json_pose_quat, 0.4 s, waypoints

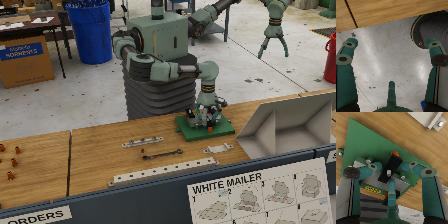R 483 -46 68, 0 0 -100, -35 -94 0, 48, tips 0 -32 146, 27 16 147, -27 16 146. L 375 477 234, 0 0 -100, 0 -100 0, 142, tips 0 82 147, 71 -41 147, -71 -41 147. Base. Camera 1321 -791 788, -72 46 -52, 56 83 -3
{"right": {"position": [0.483, -0.046, 0.068], "rotation": [0.002, 0.984, -0.176, 0.000], "gripper": 0.048, "thumb": [0.000, -0.032, 0.146], "index": [0.027, 0.016, 0.147], "middle": [-0.027, 0.016, 0.146]}, "left": {"position": [0.375, 0.477, 0.234], "rotation": [0.001, 1.000, 0.000, -0.001], "gripper": 0.142, "thumb": [0.000, 0.082, 0.147], "index": [0.071, -0.041, 0.147], "middle": [-0.071, -0.041, 0.147]}, "base": [0.000, 0.000, 0.000]}

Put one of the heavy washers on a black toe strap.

{"right": {"position": [0.483, -0.046, 0.114], "index": [0.028, 0.016, 0.146]}, "left": {"position": [0.376, 0.477, 0.234], "rotation": [0.000, 1.000, 0.000, -0.001]}}
